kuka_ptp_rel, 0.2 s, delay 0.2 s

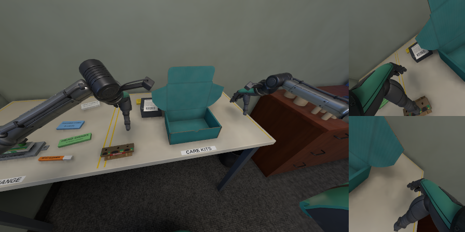R joints 64 80 -54 83 79 -55 7, 562 -515 926, 1 -1 -100, 100 -7 1, 96, tips 15 -12 123, 21 106 124, 4 106 125, -13 107 122, -28 104 102. L joints 77 30 -61 110 42 -98 63, 529 47 983, 0 0 -100, -100 0 0, 96, tips 15 12 123, 21 -106 124, 4 -106 125, -13 -107 122, -28 -104 102. Torso joints 224. Base. Head -15 32. Camera 152 -24 1284, 73 -23 -64, -26 -96 4

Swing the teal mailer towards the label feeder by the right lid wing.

R: PTP_REL {A1 -0.05, A2 0.17, A3 0.00, A4 0.16, A5 0.08, A6 0.07, A7 0.03}
L: PTP_REL {A1 0.01, A2 0.02, A3 0.01, A4 0.15, A5 0.00, A6 -0.09, A7 0.08}
SET_base({forward 5.3, left 6.1, turn_left 0.61})
